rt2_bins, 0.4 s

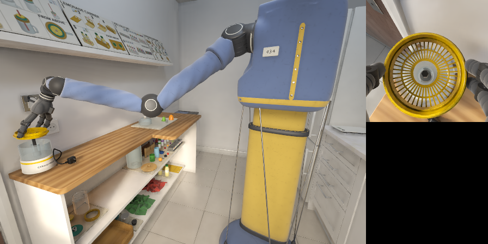R 769 -1054 1067, 35 -36 -87, -76 -65 -3, 124, tips 0 -76 177, 15 67 178, -15 74 178. Base. Camera 1051 50 1328, -81 -52 -26, -54 84 0

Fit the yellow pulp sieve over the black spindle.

0 125 128 111 124 111 128 72 128 128 128 128 128 128 128 128 128 128 128 128
